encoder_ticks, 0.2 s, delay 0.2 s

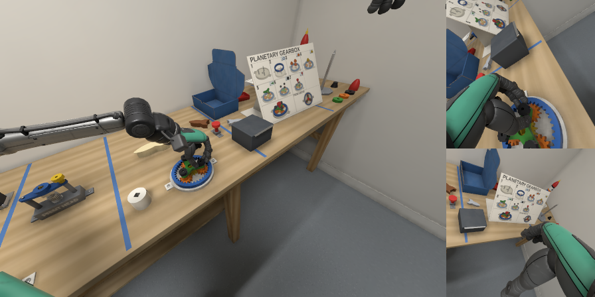R joints 137 42 -72 92 -90 100 -137, 521 -142 387, 0 1 -100, 99 16 1, 96, tips 15 -12 123, 21 106 124, 4 106 125, -13 107 122, -28 104 102. L joints 126 75 -112 127 76 -52 29, 497 195 54, 0 0 -100, -88 48 0, 20, tips 15 -29 125, 24 -64 126, 7 -64 126, -10 -40 66, -21 -39 60. Torso joints 142. Base. Camera 205 23 385, 72 23 -66, 25 -97 -7
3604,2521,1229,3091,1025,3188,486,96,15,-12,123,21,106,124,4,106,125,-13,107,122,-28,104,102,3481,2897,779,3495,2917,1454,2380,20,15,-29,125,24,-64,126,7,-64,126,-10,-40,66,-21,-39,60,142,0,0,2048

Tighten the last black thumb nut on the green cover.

3604,2521,1229,3090,1025,3188,486,96,15,-12,123,21,106,124,4,106,125,-13,107,122,-28,104,102,3467,2902,791,3456,3036,1482,2170,1,18,-61,111,21,-48,119,6,-49,118,-10,-40,63,-21,-39,57,142,0,0,2048
